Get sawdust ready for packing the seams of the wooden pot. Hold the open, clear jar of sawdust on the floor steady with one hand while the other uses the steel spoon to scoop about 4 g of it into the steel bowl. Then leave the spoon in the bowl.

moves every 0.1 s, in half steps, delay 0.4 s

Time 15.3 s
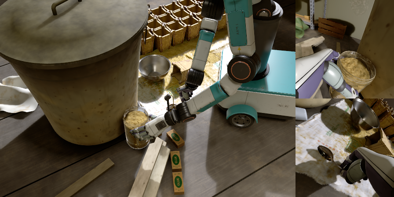C546 R535798520512595472462531587000t515540620i524554621m506555621r492528569l484530560e564685560 L479769463435557550560500580093t515511621i521398619m504401623r488403620l472404601e575681454

R502480502r499500497l501501499
hold
hold
hold
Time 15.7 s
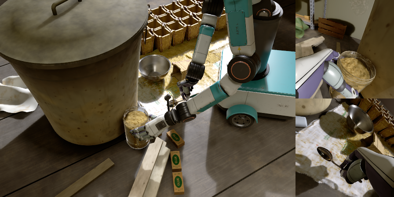C546 R535790521512595472462530587000t515540620i524553621m505555621r492528566l483530558e566689572 L479769463435557550560499580093t515511621i521398619m504401623r488403620l472404601e575681454

hold
R501484508494504496500 L504482496502502504500
R501468520489508493500 L508462493504504506500
R502452532485512489500 L512450493505506508500t502493501i501506502m500506501
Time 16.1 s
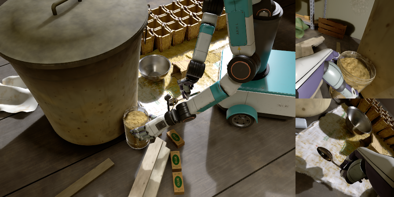C546 R535788521512595472462531587000t515540620i524553620m505555621r492528564l483531556e567689574 L479769463435557550560499580093t515511621i521398619m504401623r488403620l472404601e575681454

R503438536479516488500e517504591 L520446497505508508500
R501430542477516486500 L537452517504516506500
R501426546477518484500 L555464540502524504500t505491502i500506501m500509500r500502500l500502501
R503426546475518484500 L559480562500528502500t501490502m501506500l500503502
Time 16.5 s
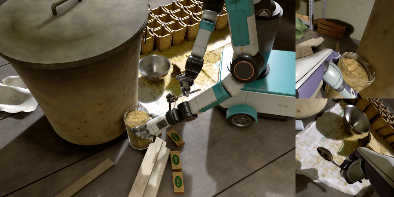C546 R535784523514594468466535587000t515540620i524553620m505555621r492528564l483531556e568690580 L480766463435555552562499579093t512510621i521398619m504400623r488403619l472404601e577679452

R505428546475518484500t502508497i498494498r500501499l500500501e524486578 L554492576500532500500t500497501i499500500m500504500r500501500
R505428546475520482500e521482575 L548500583502534498500t499495500i499503501m500508500r500501500l500503501
R503430544477518484500e523480567 L542502579502532498500t499503498i499500500m499496499r500498500l500497499
R502456526485510489500 L526500550500520500500i500498500m500494500
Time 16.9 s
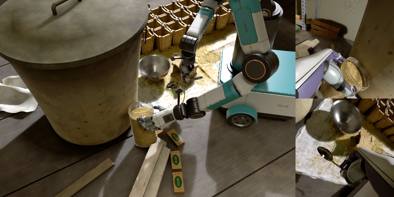C546 R536767533518584449484554582000t515540620i524554620m505555621r492528564l483531556e573690600 L490755468440551562572500569083t516502623i522405621m504405623r488404619l472405602e584671443

R503486508 Lm500493500
Lt500502500
R500500500
R500498500
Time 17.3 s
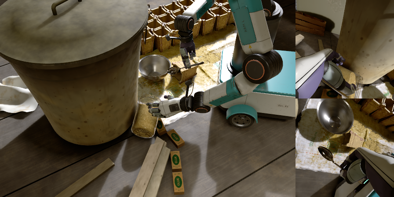C546 R537752542520571433501569573000t516540620i523554621m505555621r492529564l482531557e578686616 L500755486456551574586500551078t515499623i521406622m504407623r488403619l472406602e584668439

hold
hold
hold
hold
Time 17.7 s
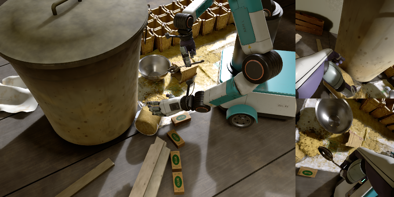C546 R537751542520570432502569572000t516540620i523554621m505555621r492529564l482531557e579686618 L500755486457551574587500550084t515502622i521403621m504402623r487402619l472404601e584668439

hold
hold
L502498500
R500500500
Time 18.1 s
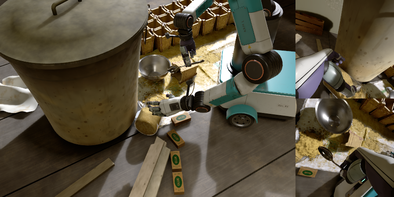C546 R537751542520570432502569572000t516540620i523554621m505555621r492529564l482531557e579686618 L500755486457551574587500550084t515502622i521403621m504402623r487402619l472404601e584668439

Rm501498500l501500500
hold
hold
hold
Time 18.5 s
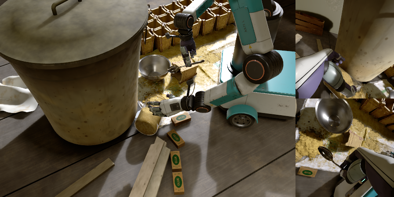C546 R538751541520570432502569572000t516540620i523554621m505555621r492529564l482531557e579686618 L501755486457551574586500550084t515502622i521403621m504402623r487402619l472404601e584668439

hold
L502500500
hold
hold
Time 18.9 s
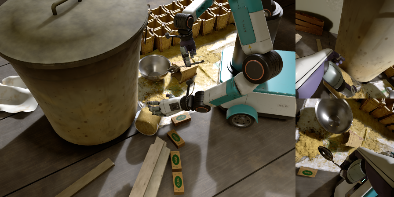C546 R537751542520570432502569572000t516540620i523554621m507555622r492529564l483531556e579686618 L500755486457551574587500550084t515502622i521403621m504402623r487402619l472404601e584668439

hold
hold
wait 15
R500498500 L500498500
hold
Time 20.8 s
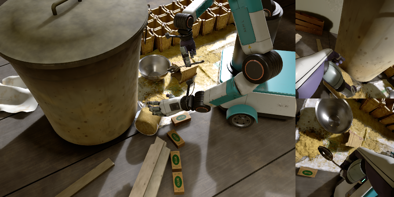C546 R537751542520570432502569572000t516540620i523554621m507555622r492529564l483531556e579686618 L500755486457551574587500550084t515502622i521403621m504402623r487402619l472404601e584668439

hold
Rt503508497 L500500498
hold
hold
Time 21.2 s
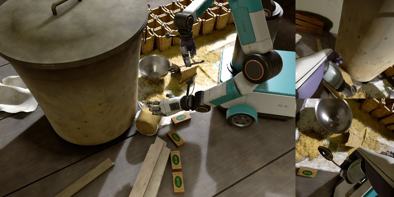C546 R538751542520570432502569572000t516540620i523554621m507555622r492529564l483531556e579686618 L500755486457551574587500550084t515502622i521403621m504402623r487402619l472404601e584668439

hold
L500498502
hold
hold
hold
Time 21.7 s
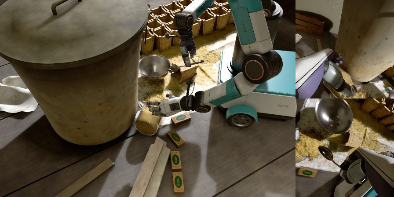C546 R537751542520570432502569572000t516540620i523554621m507555622r492529564l483531556e579686618 L500755486457551574586500550084t515502622i521403621m504402623r487402619l472404601e584668439

R500500500
hold
hold
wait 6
R500498500
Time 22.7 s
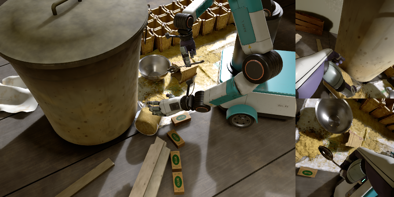C546 R537751542520570432502569572000t516540620i523554621m507555622r492529564l483531556e579686618 L500754486457551574587500550084t515502622i521403621m504402623r487402619l472404601e584668439

L500500500
hold
hold
hold
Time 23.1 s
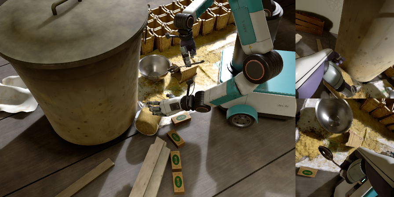C546 R538751541520570432502569572000t516540620i523554621m507555622r492529564l483531556e579686618 L500754486457551574586500550084t515502622i521403621m504402623r487402619l472404601e584668439

Lt501500500i500499500
L500498500t519490502i501491497m500496499r500499500
Rm499497498 Lt547463495i502480492m500480496r499490497l499497499
Lt556437478i504468481m500469491r498480493l495490494
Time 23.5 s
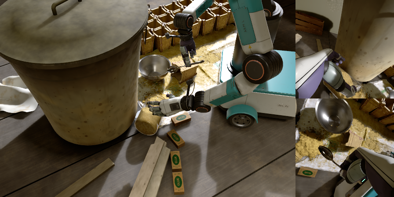C546 R537751542520570432502569572000t516540620i523554621m507555622r492529564l483531556e579686618 L500755486457551574587500550084t515502622i521403621m504402623r487402619l472404601e584668439

Lt534421460i505467475m500462482r496464480l492484488
Rt502508497m500499499 Lt496428456i504477480m501472483r496468477l491480482
Lt483455471l494487487
Lt483480488i500497497m500493493l497493492
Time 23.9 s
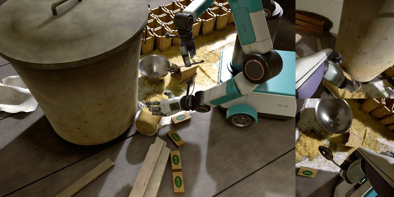C546 R537751542520570432502569572000t516540620i523554621m506555622r492529564l483531556e579686618 L500754486457551574587500550081t538491624i522394618m504395622r487399619l471403601e584668439

Lt492495498i499506506m500501500
Lt499501502i498524516m500516510r501509507l500501501
Lt502504503i498538517m500533514r502527516l502515511
Lt505505504i498541509m500540512r503541515l504530515
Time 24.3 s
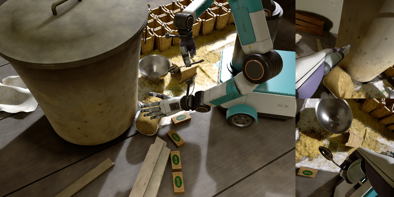C546 R537751542520570432502569572000t516540620i523554621m506555621r492529564l483531556e579686618 L500754486457551574587500550029t566403577i527361593m504357604r483361596l462382584e584668439

Lt505505503m500531505r502537508l504532510
Li499513499m500518501r501526501l504526503
Li500505499m500509499r501514499l502515500
Li500502499m500506499l501508499
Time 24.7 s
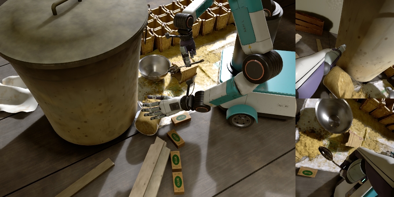C546 R537751542520570432502569572000t516540620i523554621m506555621r492529564l483531556e579686618 L500754486457551574587500550013t559399576i525376605m504365609r483365600l461381583e584668439

hold
hold
R500500500
Rt501507498m500499500
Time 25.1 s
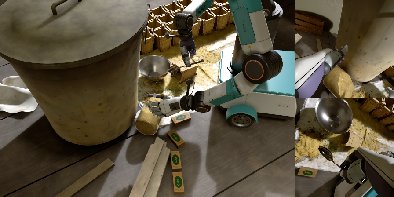C546 R537751542520570432502569572000t516540620i523554621m506555621r492529564l483531556e579686618 L500755486457551574587500550000t564404580i524410610m504404617r486411611l466420597e584668439

Lt502503501
L500500500t500502501
R500498500 Lt501502501
Lt509507502
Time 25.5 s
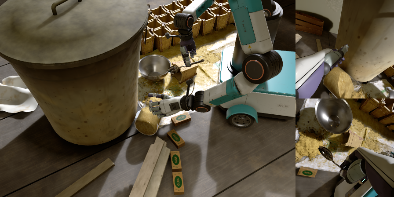C546 R537751542520570432502569572000t516540620i523554621m506555621r492529564l483531556e579686618 L500754486457551574587500550000t565404580i524411609m505407616r486413611l467423596e584668439

hold
Lt509507501
Lt509508501
Lt508508500
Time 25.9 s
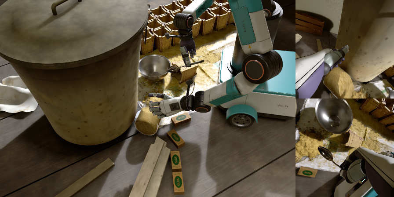C546 R537751542520570432502569572000t516541621i523554621m506555622r492529564l483531556e579686618 L500755486457551574586500550000t565406581i524411609m505407616r486413611l467423596e584668439

Lt508508500
Lt508508500
Lt508509500
Lt507509500
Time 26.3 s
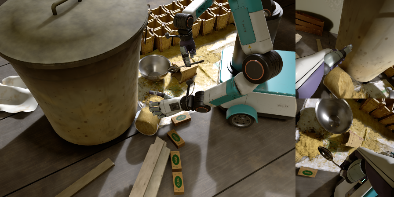C546 R537751542520570432502569572000t516541621i523554621m506555622r492529564l483531556e579686618 L500755486457551574586500550000t575414582i524411609m505407616r486413611l467423596e584668439

Lt507509500
Lt507509500
Rt501508497m500498499 Lt506509499
Lt506510499
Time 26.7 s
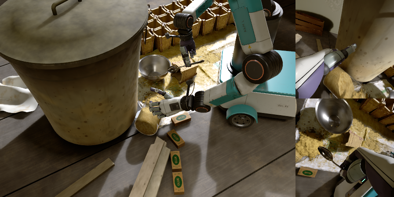C546 R537751542520570432502569572000t516541621i523554621m506555622r492529564l483531556e579686618 L500755486457551574586500550001t587425582i524411609m505407616r486413611l467423596e584668439

Lt506510499
Lt505510499
Lt505510499
Lt505510499
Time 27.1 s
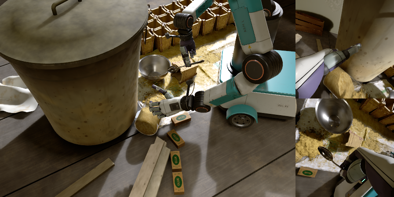C546 R537751542520570432502569572000t516541621i523554621m506555622r492529564l483531556e579686618 L500755486457551574587500550012t595436582i524411609m505407616r486413611l467423596e584668439

Lt504510498
Lt504511498
Lt504511498
Lt503511498
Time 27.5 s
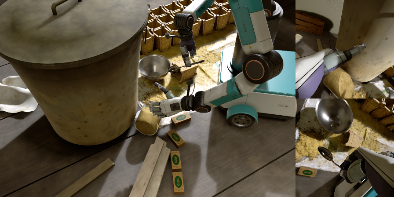C546 R537751541521570432502569572000t516541621i523554621m506555622r492529564l483531556e579686618 L500755486457551574586500550023t601447581i524411609m505407616r486413611l467423596e584668439

Lt503511498
Lt503511498
Lt502511498
Lt502511497
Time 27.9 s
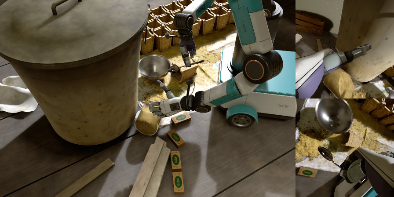C546 R537751542520570432502569572000t516541621i523554621m506555622r492529564l483531556e579686618 L500755486457551574586500550037t607462579i524411609m505407616r486413611l467423596e584668439

Lt501511497
Lt501511497
Lt501511497
Lt500511497
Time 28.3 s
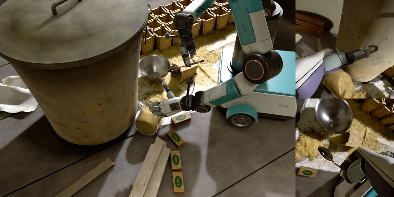C546 R537751542520570432502569572000t516541621i523554621m506555622r492529564l483531556e579686618 L500755486457551574586500550051t611475576i524411609m505407616r486413611l467423596e584668439

Rt502508497 Lt500510497
Lt500509498
Lt499506499
Lt499506499
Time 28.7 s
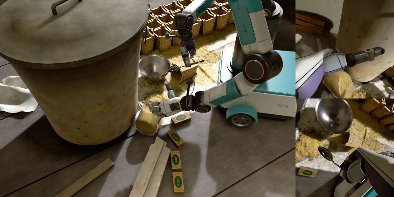C546 R537751542520570432502569572000t516541621i523554621m506555622r492529564l483531556e579686618 L500755486457551574586500550063t612487573i524411609m505407616r486413611l467423596e584668439

Lt497507501
Lt497507502
Lt496506502
Lt497505502
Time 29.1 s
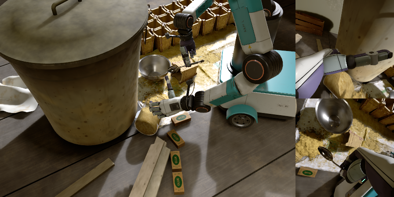C546 R537751542520570432502569572000t516541621i523554621m506555622r492529564l483531556e579686618 L500755486457551574586500550076t612500570i524411609m505407616r486413611l467423596e584668439

Lt499502500
Lt499501501
Lt499500501
Lt496501505
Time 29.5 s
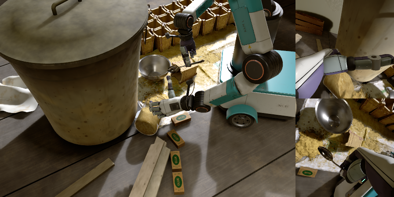C546 R537751542520570432502569572000t516541621i523554621m506555622r492529564l483531556e579686618 L500755486457551574587500550084t608508572i524411609m505407616r486413611l467423596e584668439

Lt495502506
Lt494502507
Lt494501507
Lt494501507
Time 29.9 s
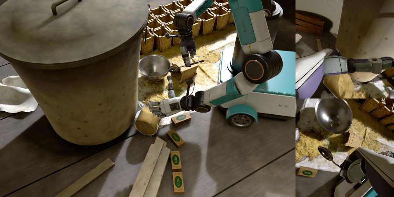C546 R537751542520570432502569572000t516541621i523554621m506555622r492529564l483531556e579686618 L500755486457551574587500550086t607510573i524411609m505407616r486413611l466423596e584668439

Lt493501507
Lt493502507
Lt493502506
Lt493503506
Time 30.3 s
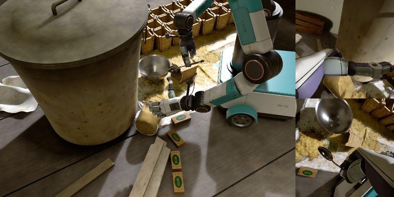C546 R537751542520570432502569572000t516541621i523554621m506555622r492529564l483531556e579686618 L500755486457551574587500550087t600512582i524411609m505407616r486413611l467423596e584668439

Lt492503506
Lt492503506
Lt492502506
Rt503509497i499493498m500499500 Lt492502505
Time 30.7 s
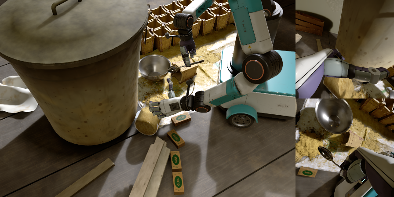C546 R537751542520570432502569572000t516541621i523554621m506555622r492529564l483531556e579686618 L500755486457551574586500550089t591513591i524411609m505407616r486413611l467423596e584668439

Lt492502505
Lt491502505
Rt502510496i498492497m499496499 Lt491502505
Lt491501504
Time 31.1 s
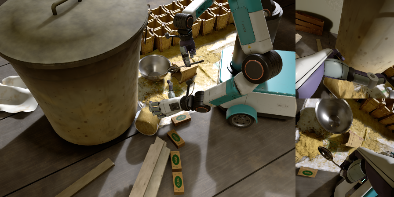C546 R537751542520570432502569572000t516541621i523554621m506555622r492529564l483531556e579686618 L500755486457551574587500550093t581517598i524411609m505407616r486413611l467423596e584668439

Lt491501504
Lt490501504
Lt490501504
Lt490501504
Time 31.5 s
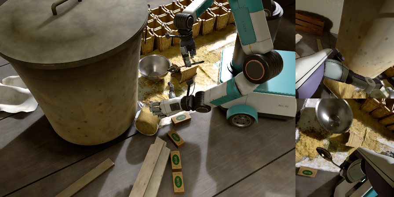C546 R537751541521570432502569572000t516541621i524553621m506556622r492529564l483531556e579686618 L500755486457551574586500550093t570519605i524411609m505407616r486413611l467423596e584668439

Lt490501503
Lt490501503
Lt490500503
Lt489500502
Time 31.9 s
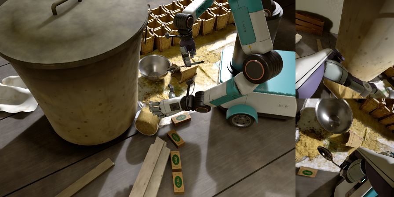C546 R537751542520570432502569572000t516541621i524553621m506555622r492529564l483531556e579686618 L500755486457551574586500550093t558520610i524411609m505407616r486413611l467423596e584668439

Lt490500502
Lt489500502
Lt489500501
Lt489500501
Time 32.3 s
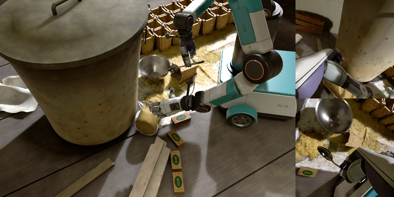C546 R537751542520570432502569572000t516541621i524553621m506555622r492529564l483531556e579686618 L500755486457551574586500550093t545521615i524411609m505407616r486413611l467423596e584668439

Lt489499501
Lt491499500
hold
hold
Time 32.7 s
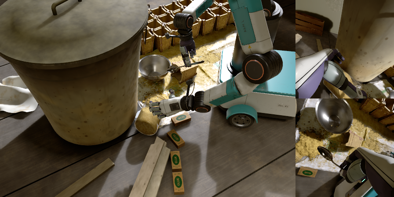C546 R537751542520570432502569572000t516541621i524553621m506555622r492529564l483531556e579686618 L500755486457551574586500550093t531521617i524411609m505407616r486413611l467423596e584668439

Lt501501500
hold
hold
Lt499500500
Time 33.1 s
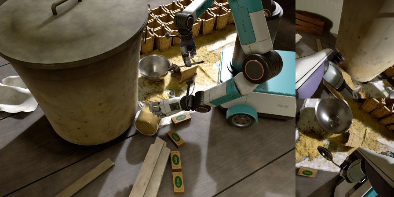C546 R537751542520570432502569572000t516541621i524553621m506555622r492529564l483531556e579686618 L500755486457551574587500550093t519519618i524411609m505407616r486413611l467423596e584668439

hold
hold
Lt499500500
hold
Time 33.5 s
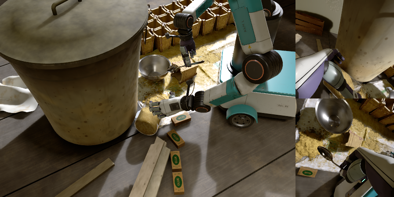C546 R537751542520570432502569572000t516541621i524553621m506555622r492529564l483531556e579686618 L500755486457551574587500550093t520520618i524411609m505407616r486413611l467423596e584668439

hold
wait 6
L500498500
hold
L498500502
